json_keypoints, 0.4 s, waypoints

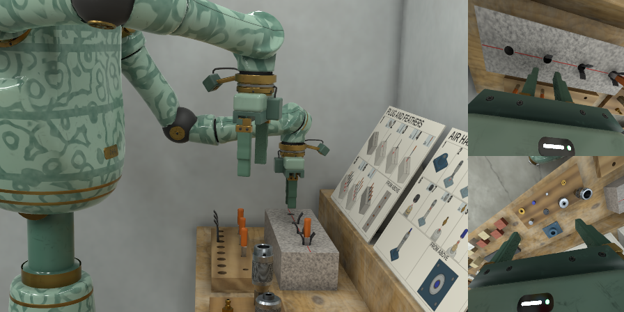R 472 -131 344, 0 0 -100, 0 100 0, 110. L 449 407 147, 1 0 -100, 31 -95 0, 30. Base. Camera 722 -1196 548, -25 95 -17, 96 26 3
{"right": {"points": [472.0, -130.5, 463.7, 471.7, -195.5, 343.7, 471.7, -65.5, 343.8]}, "left": {"points": [447.4, 406.8, 267.4, 456.7, 383.3, 147.4, 441.1, 430.9, 147.4]}, "base": [0.0, 0.0, 0.000]}

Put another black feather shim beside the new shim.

{"right": {"points": [471.1, -130.6, 464.2, 471.1, -195.6, 344.2, 471.0, -65.6, 344.2]}, "left": {"points": [293.7, 364.1, 253.8, 302.2, 340.5, 133.8, 286.7, 388.1, 133.8]}, "base": [0.2, 0.1, 0.000]}
